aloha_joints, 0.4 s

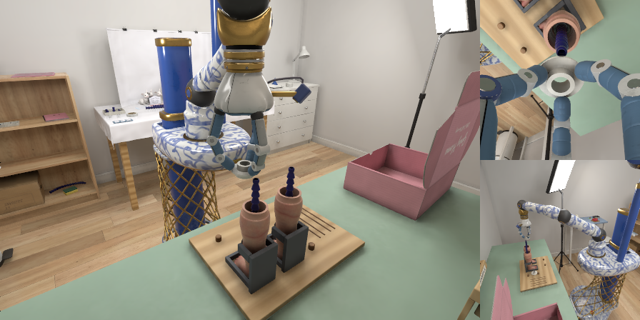R joints -4 57 -67 51 51 96 24, 608 -202 286, 0 1 -100, 41 -91 -1, 32, tips 0 -22 147, 23 11 147, -19 14 146. Torso joints 532. Base. Camera 930 -438 468, -74 53 -41, 58 82 0
[-0.070, 0.990, -1.166, 0.888, 0.890, 1.671, 0.425, 0.23, 0.000, -0.022, 0.147, 0.023, 0.011, 0.147, -0.019, 0.014, 0.146, 0.532, 0.000, 0.000, 0.000]

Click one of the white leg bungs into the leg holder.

[-0.099, 0.984, -1.156, 0.906, 0.905, 1.639, 0.445, 0.12, 0.000, -0.006, 0.139, 0.001, 0.000, 0.136, -0.001, 0.001, 0.136, 0.532, 0.000, 0.000, 0.000]
